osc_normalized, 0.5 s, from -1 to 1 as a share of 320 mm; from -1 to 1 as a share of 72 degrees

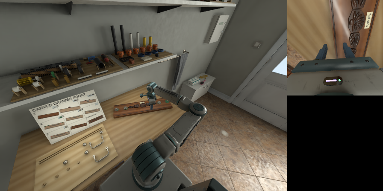R 398 -368 87, 0 0 -100, 86 -51 0, 50. Base. Camera -14 94 772, 55 -50 -67, -67 -74 0

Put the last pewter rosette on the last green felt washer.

[-0.026, 0.439, 0.000, 0.000, 0.005, -0.010, 0.09, 0.000, 0.000, 0.000]
